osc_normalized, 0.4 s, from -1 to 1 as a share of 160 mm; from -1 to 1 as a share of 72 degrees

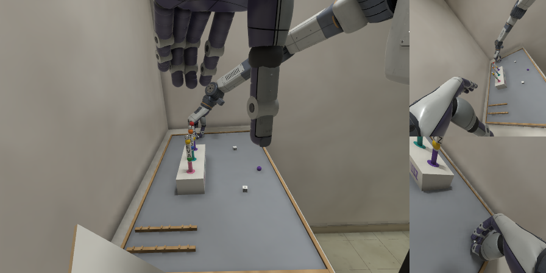R 557 -564 27, 0 0 -100, 93 37 0, 3, tips 15 36 124, 24 56 126, 6 54 125, -10 40 62, -21 40 56. L 478 151 363, 11 -23 -97, -40 88 -26, 96, tips 15 12 123, 21 -106 124, 4 -106 125, -13 -107 122, -28 -104 102. Base. Camera 493 349 408, 3 -92 -39, -100 -1 -7

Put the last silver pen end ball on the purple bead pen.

[-0.001, 0.006, 0.021, 0.000, -0.002, 0.006, 1.00, 0.000, 0.000, 0.000, 0.000, 0.000, 0.000, 0.000, 0.000, 0.000, 0.001, -0.001, -0.019, -0.005, 0.004, -0.018, 0.000, 0.000, 0.000, 0.000, 0.000, 0.000, -1.00, 0.000, 0.000, 0.000, 0.000, 0.000, 0.000, 0.000, 0.000, 0.000, 0.000, 0.000, 0.000, 0.000, 0.000, 0.000, 0.000, 0.000, 0.000]
